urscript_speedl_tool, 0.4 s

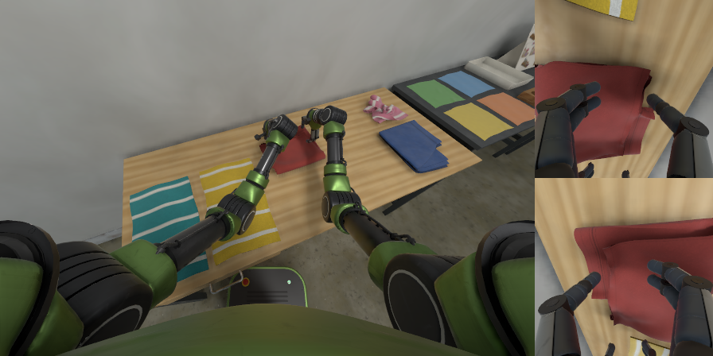R 198 644 682, -11 96 27, 39 29 -87, 64, tips 0 -41 146, 12 40 146, -12 40 147. L 9 646 608, -9 97 22, -44 -24 86, 64, tips 0 41 146, 12 -40 147, -12 -40 147. Base. Head 0 57. Camera 1530, 0 84 54, 100 0 0

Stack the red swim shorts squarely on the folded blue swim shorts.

speedl(in_tool([0.007, 0.139, -0.031, -0.12, 0.00, 0.00]), a=5) # right
rq_move(124) # right
set_thumb([0.000, 0.000, 0.000]) # right
set_index([0.000, 0.000, 0.000]) # right
set_middle([0.000, 0.000, 0.000]) # right
speedl(in_tool([0.002, -0.146, -0.031, 0.04, 0.00, 0.01]), a=5) # left
rq_move(125) # left
set_thumb([0.000, 0.000, 0.000]) # left
set_index([0.000, 0.000, 0.000]) # left
set_middle([0.000, 0.000, 0.000]) # left
set_base([0.000, 0.000, 0.000])
set_head([0.00, 0.00])
